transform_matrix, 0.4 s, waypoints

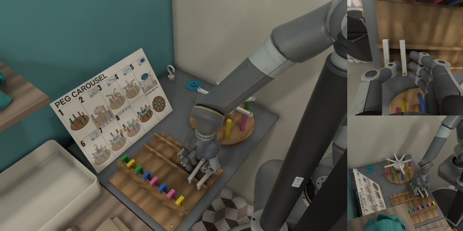R 162 371 45, 5 9 -99, 45 89 10, 18, tips 0 -22 176, 30 19 178, 0 20 178, -30 19 178. Base. Camera -388 292 847, 68 20 -71, 24 -97 -4
matrix: -0.894 0.446 0.046 0.162 0.448 0.889 0.092 0.371 0.000 0.103 -0.995 0.045; gripper: 0.018; thumb: 0.000 -0.022 0.176; index: 0.030 0.019 0.178; middle: 0.000 0.020 0.178; ring: -0.030 0.019 0.178
base: 0.000 0.000 0.000

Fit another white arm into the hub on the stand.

matrix: -0.894 0.445 0.046 0.163 0.448 0.889 0.092 0.371 0.000 0.103 -0.995 0.044; gripper: 0.006; thumb: 0.000 -0.015 0.176; index: 0.030 0.014 0.178; middle: 0.000 0.013 0.178; ring: -0.030 0.014 0.178
base: 0.000 0.000 0.001
